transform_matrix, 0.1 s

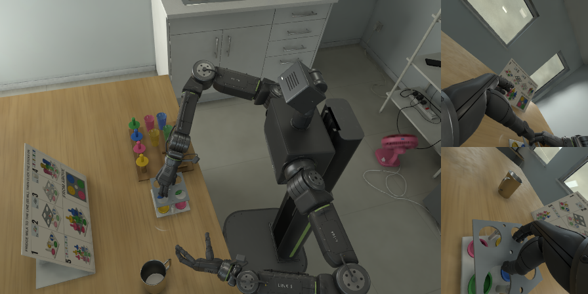R 517 46 87, 1 1 -100, 57 82 1, 43, tips 13 12 105, 19 67 105, 6 69 105, -8 35 47, -18 35 42. L 450 335 230, 35 -94 0, -94 -35 0, 81, tips 13 10 103, 18 -89 104, 3 -90 105, -11 -90 102, -24 -88 86. Base. Camera 504 797 1260, -14 -62 -77, -99 13 8
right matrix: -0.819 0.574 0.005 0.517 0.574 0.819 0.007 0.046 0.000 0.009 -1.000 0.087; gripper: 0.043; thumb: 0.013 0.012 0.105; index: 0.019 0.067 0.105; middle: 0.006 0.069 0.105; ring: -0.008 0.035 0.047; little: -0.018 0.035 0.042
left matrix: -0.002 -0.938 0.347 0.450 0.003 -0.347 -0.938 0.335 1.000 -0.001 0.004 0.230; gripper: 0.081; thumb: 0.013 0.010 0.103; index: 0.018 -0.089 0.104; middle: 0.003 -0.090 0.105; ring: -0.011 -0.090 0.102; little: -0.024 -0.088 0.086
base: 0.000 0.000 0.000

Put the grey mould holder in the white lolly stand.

right matrix: -0.819 0.574 0.013 0.517 0.574 0.819 0.006 0.046 -0.007 0.012 -1.000 0.081; gripper: 0.028; thumb: 0.014 0.035 0.100; index: 0.019 0.056 0.104; middle: 0.005 0.058 0.103
left matrix: -0.002 -0.938 0.347 0.450 0.002 -0.347 -0.938 0.334 1.000 -0.001 0.003 0.230
